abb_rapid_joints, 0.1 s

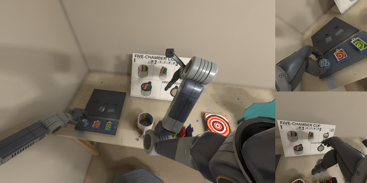R joints -25 36 41 126 -27 -107 20, 456 -281 1096, 27 25 -93, 64 -77 -2, 96, tips 15 -12 123, 21 106 124, 4 106 125, -13 107 122, -28 104 102. L joints 62 67 -118 92 40 -32 37, 494 213 847, 0 0 -100, -93 36 0, 29, tips 15 -25 124, 24 -69 125, 7 -68 126, -10 -42 57, -22 -41 52. Torso joints 661. Base. Camera 107 -18 1517, 61 -16 -78, -25 -97 0
T_ROB_R: MoveAbsJ [-24.9,35.7,41.1,125.7,-26.5,-107.3,20.1], vmax, fine, tool0;
T_ROB_R: g_MoveTo 96.0;
T_ROB_R: Set_thumb [14.9,-12.0,123.1];
T_ROB_R: Set_index [21.1,105.6,124.2];
T_ROB_R: Set_middle [3.9,106.3,125.3];
T_ROB_R: Set_ring [-12.6,106.7,121.6];
T_ROB_R: Set_little [-28.2,104.4,102.2];
T_ROB_L: MoveAbsJ [61.5,67.1,-118.1,91.8,39.6,-32.3,37.4], vmax, fine, tool0;
T_ROB_L: g_MoveTo 28.8;
T_ROB_L: Set_thumb [15.4,-24.7,124.3];
T_ROB_L: Set_index [23.7,-68.5,125.5];
T_ROB_L: Set_middle [6.6,-68.5,125.6];
T_ROB_L: Set_ring [-10.1,-42.0,57.2];
T_ROB_L: Set_little [-21.8,-41.5,51.7];
Set_torso [661.1];
Set_base [0.0,0.0,0.0];

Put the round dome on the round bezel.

T_ROB_L: MoveAbsJ [61.5,66.2,-118.3,91.0,39.0,-31.8,37.3], vmax, fine, tool0;
T_ROB_L: g_MoveTo 14.2;
T_ROB_L: Set_thumb [17.4,-32.7,123.3];
T_ROB_L: Set_index [23.7,-64.3,124.5];
T_ROB_L: Set_middle [6.5,-64.5,124.4];
T_ROB_L: Set_ring [-10.6,-41.4,57.8];
T_ROB_L: Set_little [-21.5,-41.5,51.6];
Set_base [-0.2,-0.1,0.0];
